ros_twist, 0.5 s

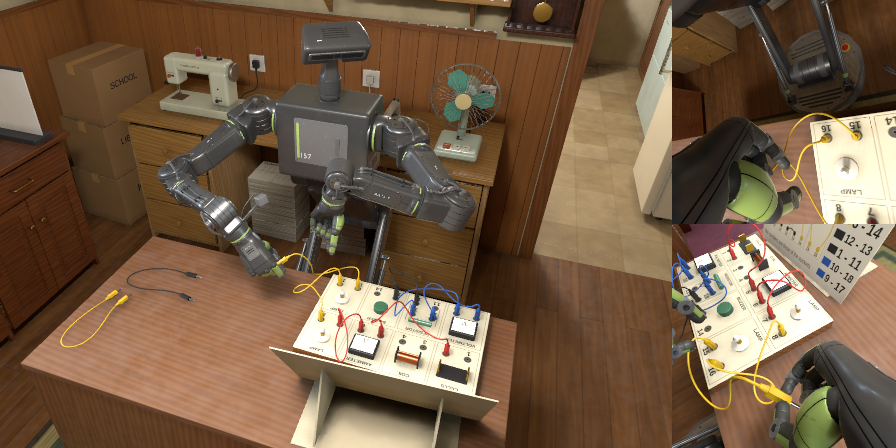R 432 10 909, -62 24 -74, 67 66 -35, 1, tips 18 34 106, 19 56 108, 6 45 63, -10 43 56, -22 41 51. L 377 127 955, 47 8 -88, 77 46 44, 11, tips 15 -28 124, 15 -66 125, 7 -43 74, -10 -41 66, -22 -39 60. Base. Camera 1437 487 1827, -78 -25 -58, -32 95 1

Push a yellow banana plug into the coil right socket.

right_twist: {linear: {x: 0.000, y: -0.001, z: 0.000}, angular: {x: 0.00, y: 0.00, z: 0.00}}
right_gripper: {position: 0.000}
right_thumb: {thumb_x: 0.000, thumb_y: 0.000, thumb_z: 0.000}
right_index: {index_x: 0.000, index_y: 0.000, index_z: 0.000}
right_middle: {middle_x: 0.000, middle_y: 0.000, middle_z: 0.000}
right_ring: {ring_x: 0.000, ring_y: 0.000, ring_z: 0.000}
right_little: {little_x: 0.000, little_y: 0.000, little_z: 0.000}
left_twist: {linear: {x: 0.026, y: -0.063, z: 0.037}, angular: {x: -0.09, y: -0.46, z: -1.21}}
left_gripper: {position: 0.011}
left_thumb: {thumb_x: 0.000, thumb_y: 0.000, thumb_z: 0.000}
left_index: {index_x: 0.000, index_y: 0.000, index_z: 0.000}
left_middle: {middle_x: 0.000, middle_y: 0.000, middle_z: 0.000}
left_ring: {ring_x: 0.000, ring_y: 0.000, ring_z: 0.000}
left_little: {little_x: 0.000, little_y: 0.000, little_z: 0.000}
cmd_vel: {linear: {x: 0.000, y: 0.000}, angular: {z: 0.000}}
